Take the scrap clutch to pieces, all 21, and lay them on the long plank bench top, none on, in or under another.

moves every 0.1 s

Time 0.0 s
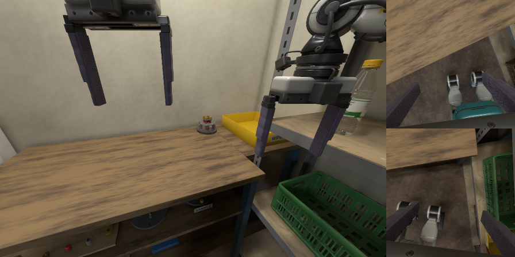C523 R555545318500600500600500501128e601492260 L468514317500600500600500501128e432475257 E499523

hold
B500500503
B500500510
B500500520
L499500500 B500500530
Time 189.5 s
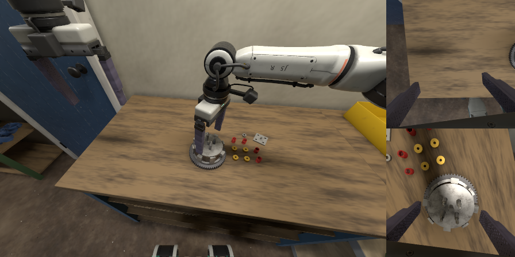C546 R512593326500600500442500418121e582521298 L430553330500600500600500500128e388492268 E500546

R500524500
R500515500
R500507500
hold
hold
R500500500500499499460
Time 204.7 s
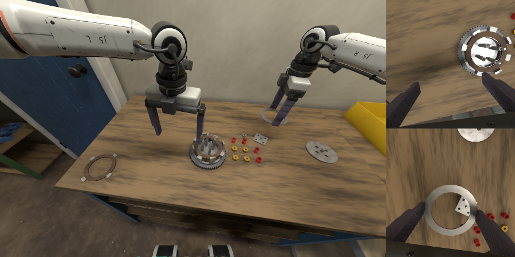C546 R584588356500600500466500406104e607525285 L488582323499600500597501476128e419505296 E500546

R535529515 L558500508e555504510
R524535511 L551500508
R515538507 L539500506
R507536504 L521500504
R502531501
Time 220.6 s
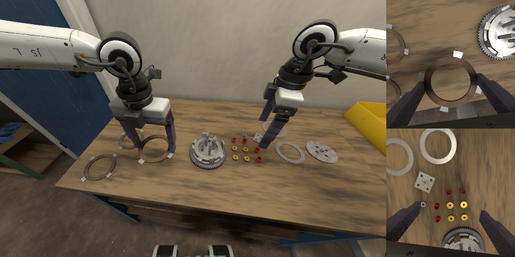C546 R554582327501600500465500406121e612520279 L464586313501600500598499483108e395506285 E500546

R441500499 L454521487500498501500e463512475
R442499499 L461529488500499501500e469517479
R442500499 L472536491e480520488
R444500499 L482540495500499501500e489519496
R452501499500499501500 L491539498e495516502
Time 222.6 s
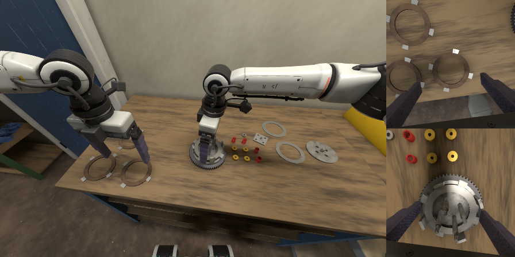C546 R512604326500600500466500406121e581526299 L445589307500600500599500485122e379511273 E500546

hold
L500500500
R500500500
R500500500500500500460
R500500500500500500460
R500500500500500500460
hold
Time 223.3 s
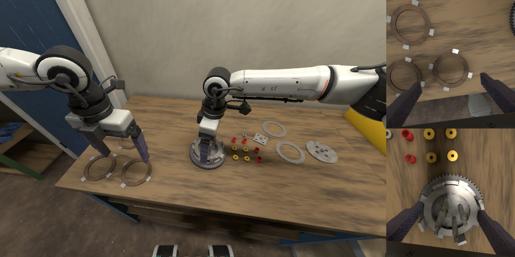C546 R512604326500600500466500406105e582527299 L445588307500600500599500486122e379510272 E500546

R500500500500500500460
R500500500500500500490
R500496500500500500490
R500489500500500500490
R500477500
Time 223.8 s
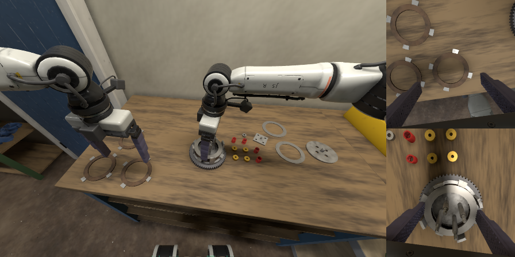C546 R512601326500600500466500406104e582526299 L445588307500600500599500486122e379510272 E500546

R500466500
R500463500
R500466500
R500476500
R500490500
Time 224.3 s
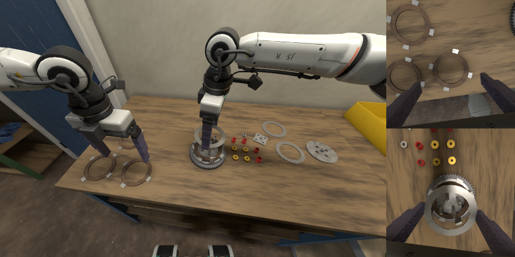C546 R512585326500600500466500406104e582518298 L445588307500600500599500486122e379510272 E500546

hold
hold
R500500500
R502499499 L501498500
R512498494 L504489501
R525497488 L510481503
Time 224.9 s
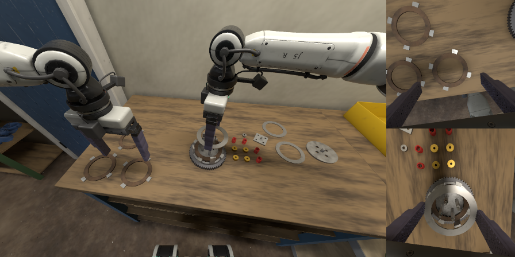C546 R516584324500600500466500406104e584518297 L446585307500600500599500486122e380510272 E500546

R538497482e537495482 L527485508500501500500
R546498478e542498477 L543494513500502500500
R550500476e545503472 L551499515500502500500
R551501475 L553500515500502500506
R551500474 L553500515500503500500
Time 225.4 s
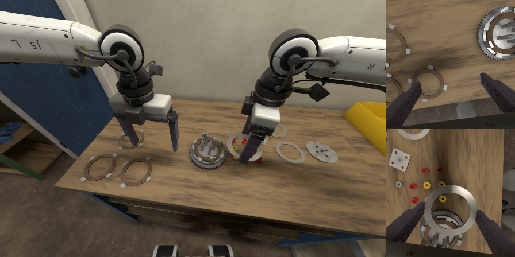C546 R541584312499600501466500406104e607519283 L470583314499600499598501482123e399504286 E500546

R551500474 L553500516e549496523
R551502475 L553500515500502499500e550498519
R550505476 L554500515501503499500e550502516
R548510477 L554500516501503499500e551505513
R545515478 L552500516501502499500e551507510
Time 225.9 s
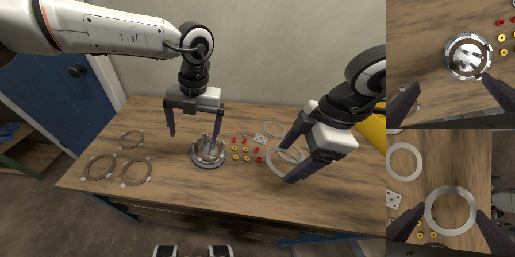C546 R568587299499600500466500406104e628526257 L500582323499600499597500477128e428504297 E500546

R540522480 L544500513501502499500e544508506
R534529484 L533500511e533506502
R523535489 L517500507
R514538493
R507536497 L499500501
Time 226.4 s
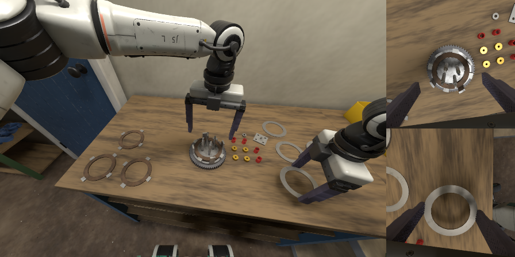C546 R581605292500600500466500406104e634535238 L512582326500600500597500476128e443507298 E500546

R502530499 L500500500500500500500
R500521500 L500500500
R500512501501500499517
R500505500
R499501500500500500500
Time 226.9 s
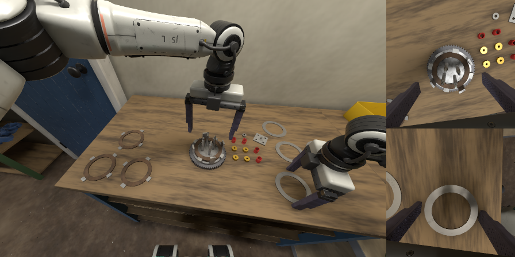C546 R582613292501600500466501406121e634536239 L512583326500600500597500476128e443507298 E500546

hold
hold
hold
R500487500 L500514500
R500472500 L500528501
R500459500 L500538500
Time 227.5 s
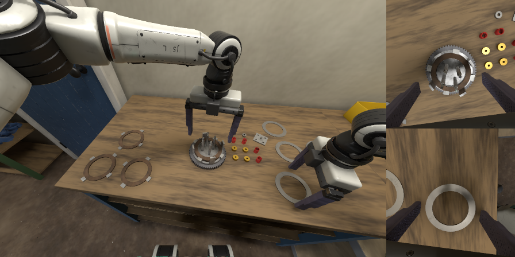C546 R582607292500600500466500406121e634535238 L512588326500600500597500476128e443510299 E500546

R500454499 L500540500
R500458499 L501535500
R500466500 L500526500
R500481500 L500514500
R500494500 L500505500
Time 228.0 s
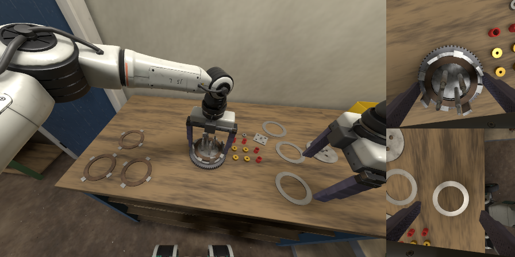C546 R582588292500600501466501406121e634533239 L512604326500600500597500476128e444518302 E500546

hold
hold
L500500500500500500460
R500500500 L500500500500500500460
L500500500500500500460
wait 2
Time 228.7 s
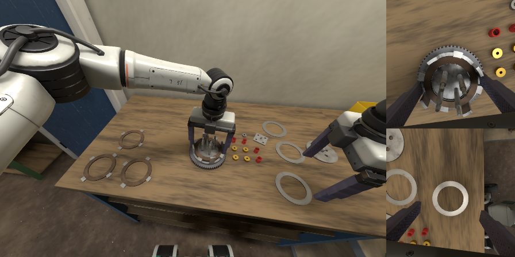C546 R582588292500600500466500406121e634533239 L512605326500600500597500476108e444518302 E500546

L500500500500500500460
L500498500500500500490
L500492500500500500490
L500483500500500500490
L500471500e499484496
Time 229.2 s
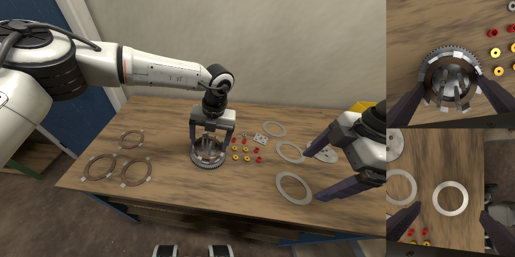C546 R582588292500600500466500406121e634533239 L512601326500600500597500476108e443516301 E500546

L500461500e498479494
L500462500e498481494
L500470500e499486495
L500483500
L500494500
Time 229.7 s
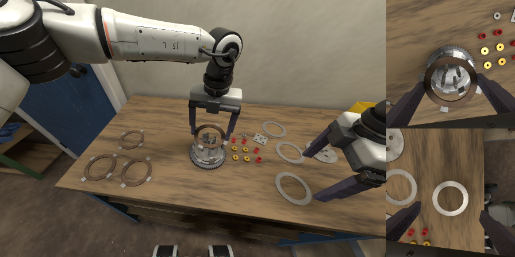C546 R582588292500600500466500406121e634533239 L512585326500600500597500476108e443508299 E500546

hold
hold
R505491498
R513483495
R528487488
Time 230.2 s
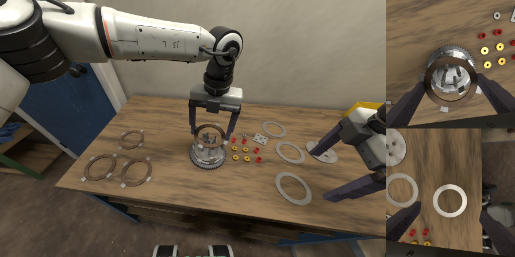C546 R586584290500600500466501406121e634533237 L512585326500600500597500476108e443508299 E500546

R542495482
R542499482e500516459
R533500485e498515470
R517500492
R505500498
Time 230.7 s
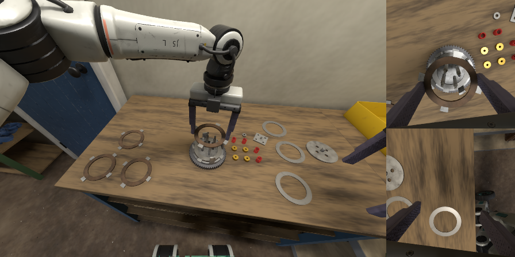C546 R602583283500600501466501406121e634539219 L512584326500600500597500476108e443508299 E500546

hold
hold
hold
R499500503
R496500511500500501500
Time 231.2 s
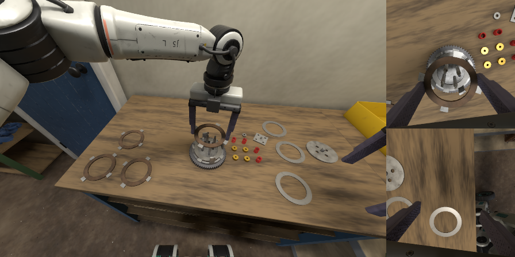C546 R602583284500600500466500406121e634539220 L512584326500600500597500476108e443508299 E500546

R493500522
R489499532500500501500
R485499539500499501500
R483500541e495482541
R483501540500500500500e492480540
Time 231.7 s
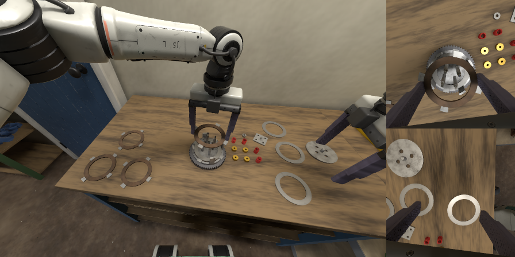C546 R594584303499600499466499406121e634533238 L512585326500600500597500476108e443508299 E500546

R484500536501501499500e491480534
R487500528
R492500518501500499500
R496501508
hold
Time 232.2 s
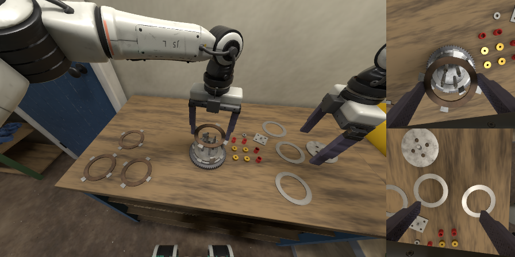C546 R590583314500600500466500406121e630525251 L512585326500600500597500476108e443508299 E500546

hold
R498500500 L498500500
R486499503 L487499504500501500500
R471499505 L474497508500502500500
R456499507 L460497512500502499500
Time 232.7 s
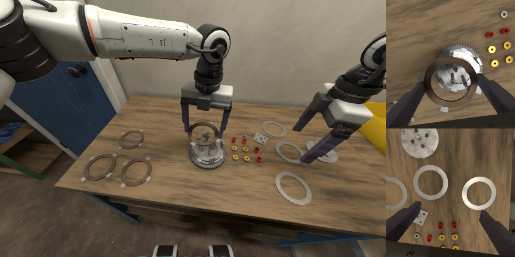C546 R581583315500600500466500406121e628524255 L504584329500600500597500474108e437508299 E500546

R446499508 L451499514500503500500
R443499509e475484538 L447501515500503500500e459499495
R443499509e471483537 L447503515499503501500
R443499509 L449507515500503501500
R443499509 L452515514500502500500
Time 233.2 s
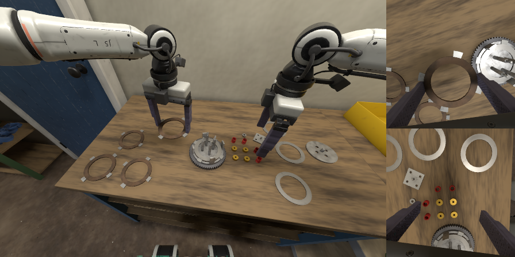C546 R550583320501600500466500406121e613516276 L476586337500600500595500469108e415509296 E500546

R443499510 L460525511500502500500
R443499509 L469533509500502501500
R443499509e456491527 L481538506
R445499509501500501500 L490540503
R453499508 L495537501
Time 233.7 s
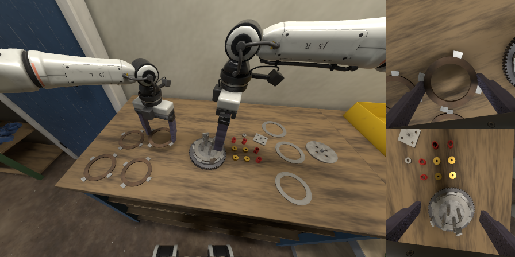C546 R519582325501600500465500406121e589512293 L464606341500600500594500467108e406519296 E500546

R464499506 L498530501e501512503
R480499503 L501520501e502506502
L501511500500500500514
L500505499
hold
